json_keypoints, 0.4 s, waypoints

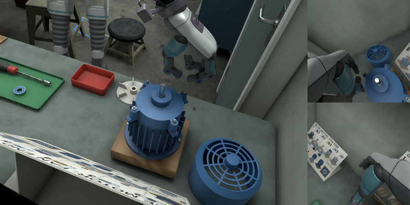R 683 -70 364, 0 0 -100, 100 0 0, 119, tips 21 -14 152, 30 130 154, 6 130 155. L 637 434 212, -1 -7 -100, -11 -99 7, 2, tips 24 -42 133, 27 -75 135, 9 -54 93. Base. Camera 1102 328 621, -68 6 -73, -4 99 12
{"right": {"points": [682.5, -69.8, 484.1, 613.0, -69.8, 364.1, 752.0, -69.8, 364.1], "thumb": [21.3, -13.5, 151.9], "index": [30.0, 129.6, 153.6], "middle": [5.7, 130.3, 154.5]}, "left": {"points": [638.0, 442.1, 332.2, 635.5, 422.8, 213.3, 638.0, 444.7, 211.7], "thumb": [24.4, -42.0, 133.2], "index": [27.1, -74.6, 135.4], "middle": [8.9, -54.3, 92.6]}, "base": [0.0, 0.0, 0.000]}

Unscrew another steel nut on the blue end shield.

{"right": {"points": [682.5, -69.9, 484.3, 613.0, -69.8, 364.3, 752.0, -69.8, 364.3]}, "left": {"points": [651.2, 443.2, 322.8, 642.2, 429.7, 203.4, 654.4, 448.3, 202.4], "thumb": [24.3, -41.9, 133.2], "middle": [8.9, -54.3, 92.7]}}
